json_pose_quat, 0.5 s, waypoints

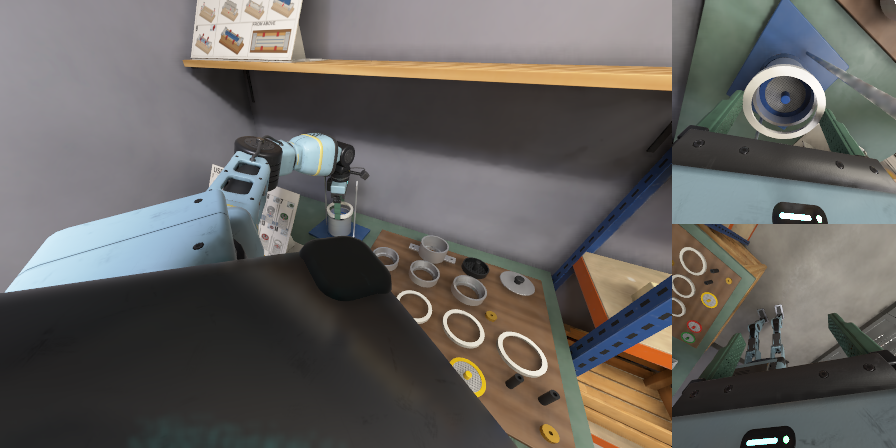R 431 -259 483, 0 -1 -100, 0 -100 1, 110. L 404 702 127, 0 0 -100, -57 -82 0, 98. Base. Head 64 38. Camera 85 78 599, 34 71 -62, 90 -44 0
{"right": {"position": [0.431, -0.259, 0.483], "rotation": [0.003, 1.000, 0.001, 0.002], "gripper": 0.110}, "left": {"position": [0.404, 0.702, 0.127], "rotation": [0.000, 0.954, -0.301, 0.000], "gripper": 0.098}, "base": [0.000, 0.000, 0.000], "head": [1.118, 0.664]}

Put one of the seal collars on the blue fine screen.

{"left": {"position": [0.403, 0.701, 0.121], "gripper": 0.092}, "head": [1.116, 0.664]}
